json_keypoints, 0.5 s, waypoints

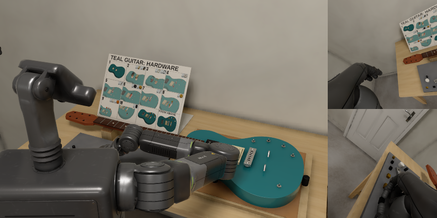R 403 -18 -3, 5 9 -99, 40 91 11, 2, tips 18 34 106, 18 59 108, 6 44 68, -10 40 60, -21 40 55. L 389 270 460, 1 -1 -100, -100 0 -1, 96, tips 15 12 123, 21 -106 124, 4 -106 125, -13 -107 122, -28 -104 102. Base. Camera -529 -263 817, 86 2 -51, 1 -100 -2
{"right": {"points": [397.2, -29.5, 115.9, 398.8, -28.3, -4.7, 407.8, -7.8, -2.2], "thumb": [18.0, 33.9, 105.6], "index": [18.3, 58.8, 107.8], "middle": [6.4, 44.0, 67.7], "ring": [-9.7, 40.2, 60.3], "little": [-21.1, 39.9, 54.6]}, "left": {"points": [388.8, 271.0, 579.8, 331.5, 270.0, 459.4, 447.5, 269.9, 460.1], "thumb": [15.0, 12.0, 123.1], "index": [21.1, -105.7, 124.2], "middle": [4.0, -106.2, 125.3], "ring": [-12.6, -106.9, 121.5], "little": [-28.2, -104.4, 102.2]}, "base": [0.0, 0.0, 0.000]}

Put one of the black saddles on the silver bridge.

{"right": {"points": [397.5, -29.1, 136.4, 399.7, -26.7, 16.0, 407.6, -8.5, 18.2], "thumb": [18.6, 38.4, 103.2], "index": [19.3, 52.7, 105.1], "middle": [6.5, 44.0, 63.3], "ring": [-9.7, 41.2, 57.3], "little": [-21.4, 41.3, 51.4]}, "left": {"points": [388.8, 270.8, 579.8, 331.6, 269.9, 459.4, 447.6, 269.8, 460.1]}}
